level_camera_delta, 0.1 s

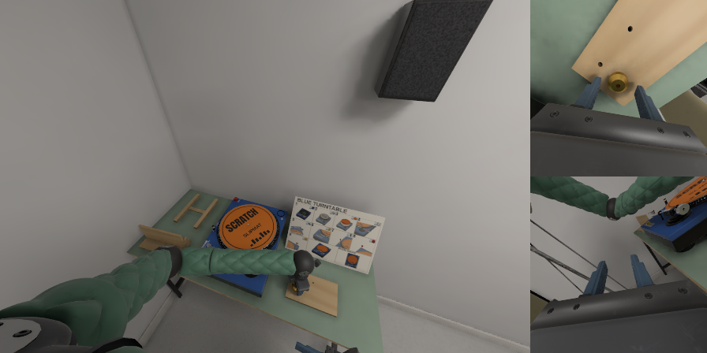R 93 722 71, -92 0 39, 35 43 83, 42. L 141 880 315, 0 100 -1, 19 -1 -98, 60. Base. Head 9 39. Camera 924, 0 63 78, 100 0 0

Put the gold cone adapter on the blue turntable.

L500509500500500500500 B500500500 E499500
